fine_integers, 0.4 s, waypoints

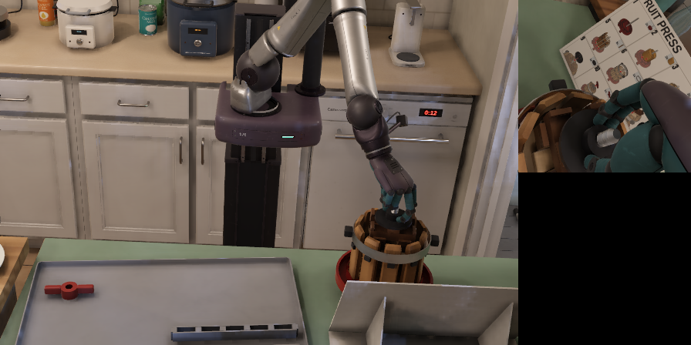R 490 323 1096, -1 1 -100, 77 63 0, 33, tips 15 21 125, 24 69 126, 7 70 126, -10 43 56, -22 42 51. Base. Camera 1898 -14 2005, -86 2 -50, -1 100 5
48994,32267,109611,-13404,-28247,-30,3320,1541,2114,12455,2442,6895,12593,659,6972,12556,-1011,4314,5581,-2178,4161,5138,0,0,0

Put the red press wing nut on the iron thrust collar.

48973,32255,109608,-13405,-28240,-19,4719,1535,1515,12440,2346,7824,12585,654,7768,12539,-1001,4058,6080,-2099,3841,5634,-1,-1,0
